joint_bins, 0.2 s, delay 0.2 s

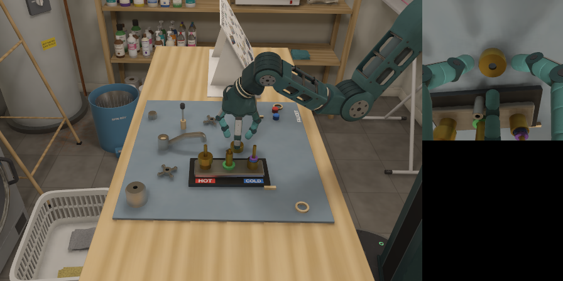R joints -25 25 97 -27 -92 -143, 524 149 51, 0 0 -100, -93 36 0, 49, tips 0 -33 152, 29 17 152, -29 17 152. Torso joints 732. Base. Camera 390 1001 680, 19 -78 -60, -97 -25 1

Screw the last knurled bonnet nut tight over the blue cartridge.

128 126 123 128 135 131 86 128 128 128 127 128 128 129 128 128 128 128 128 128
